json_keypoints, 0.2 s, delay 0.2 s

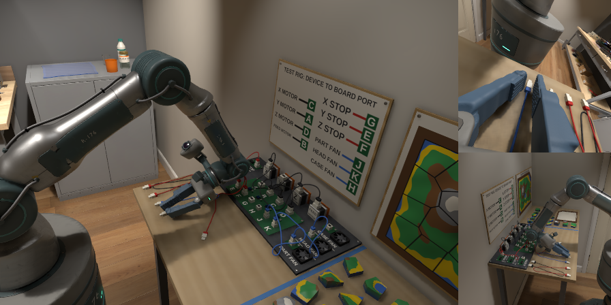R 322 230 25, -85 -30 -44, -41 89 19, 16. Base. Camera 431 -500 628, 9 87 -49, 100 -8 5
{"arm": {"points": [423.7, 266.4, 77.6, 329.4, 214.1, 21.8, 314.4, 246.3, 28.7]}, "base": [0.0, 0.0, 0.000]}

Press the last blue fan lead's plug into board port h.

{"arm": {"points": [419.9, 264.5, 70.6, 325.7, 212.3, 14.8, 310.7, 244.5, 21.7]}, "base": [-0.1, 0.0, 0.000]}
